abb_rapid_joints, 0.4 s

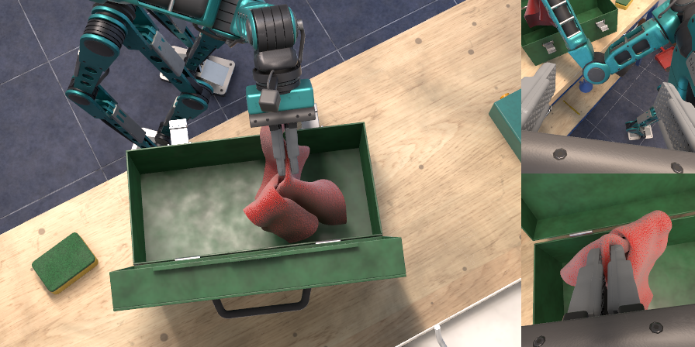R joints 56 -12 24 108 116 99 6, 480 -440 238, 30 -68 -67, -92 -40 0, 8. L joints 92 36 -28 109 -53 90 -12, 291 69 456, -8 -84 -54, -97 20 -16, 94. Torso joints 221. Camera 623 -843 1463, -14 29 -95, 95 30 -5
T_ROB_R: MoveAbsJ [55.8,-12.4,24.1,107.8,116.0,99.4,6.3], vmax, fine, tool0;
T_ROB_R: g_MoveTo 8.1;
T_ROB_L: MoveAbsJ [92.2,35.6,-27.7,108.8,-53.3,89.6,-12.0], vmax, fine, tool0;
T_ROB_L: g_MoveTo 94.0;
Set_torso [220.8];

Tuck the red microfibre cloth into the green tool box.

T_ROB_R: MoveAbsJ [51.5,-13.6,33.3,104.3,121.7,97.8,8.9], vmax, fine, tool0;
T_ROB_R: g_MoveTo 4.5;
